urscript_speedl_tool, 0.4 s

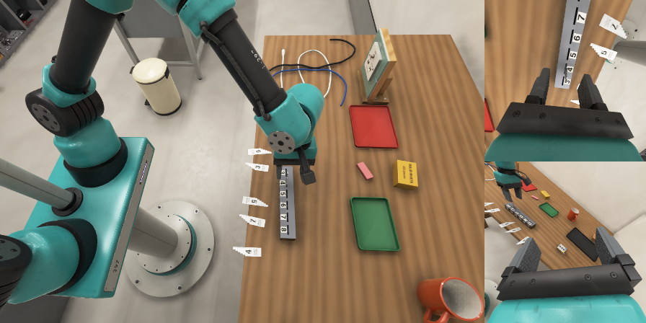R -149 328 -97, 90 23 38, 44 -56 -70, 94. L 85 554 266, -2 96 -26, -100 0 6, 50. Camera 659, -7 88 47, 100 7 0

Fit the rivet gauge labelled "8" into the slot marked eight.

speedl(in_tool([0.000, 0.000, 0.000, 0.00, 0.00, 0.00]), a=5) # right
rq_move(0) # right
speedl(in_tool([-0.020, 0.007, 0.080, -0.01, 0.00, 0.00]), a=5) # left
rq_move(193) # left
